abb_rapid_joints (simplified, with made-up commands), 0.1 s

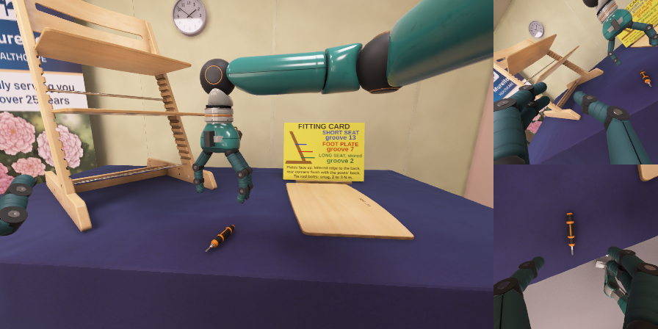R joints 77 75 -56 95 88 -88 -161, 513 -336 139, 0 0 -100, -95 -32 0, 96, tips 0 -57 146, 12 56 147, -12 56 147. L joints 119 38 -134 121 137 79 12, 505 -43 225, 69 -72 4, -49 -51 -71, 38, tips 0 6 144, 12 -51 147, -12 -48 147. Torso joints 436. Base. Head -46 12. Camera 169 -67 288, 68 -70 -20, -72 -70 0
T_ROB_R: MoveAbsJ [77.2,75.3,-56.0,95.4,87.9,-88.1,-160.8], v10, fine, tool0;
T_ROB_R: g_MoveTo 95.6;
T_ROB_R: Set_thumb [0.0,-56.9,145.9];
T_ROB_R: Set_index [11.5,55.8,146.9];
T_ROB_R: Set_middle [-11.5,55.8,146.9];
T_ROB_L: MoveAbsJ [118.9,38.3,-134.3,121.2,137.1,78.5,12.4], v10, fine, tool0;
T_ROB_L: g_MoveTo 37.7;
T_ROB_L: Set_thumb [0.0,5.5,143.6];
T_ROB_L: Set_index [11.5,-50.9,146.7];
T_ROB_L: Set_middle [-11.5,-47.6,146.7];
Set_torso [435.8];
Set_base [0.0,0.0,0.0];
Set_head [-45.6,11.7];

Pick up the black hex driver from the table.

T_ROB_R: MoveAbsJ [76.6,75.2,-55.9,94.7,87.6,-87.2,-161.1], v80, fine, tool0;
T_ROB_R: g_MoveTo 81.8;
T_ROB_R: Set_thumb [0.0,-45.9,146.9];
T_ROB_R: Set_index [11.5,41.8,146.9];
T_ROB_R: Set_middle [-11.5,41.8,146.9];
T_ROB_L: g_MoveTo 37.8;
T_ROB_L: Set_thumb [0.0,6.4,144.4];
T_ROB_L: Set_index [11.5,-50.5,146.8];
Set_base [0.0,-0.2,0.0];
Set_head [-45.5,11.7];
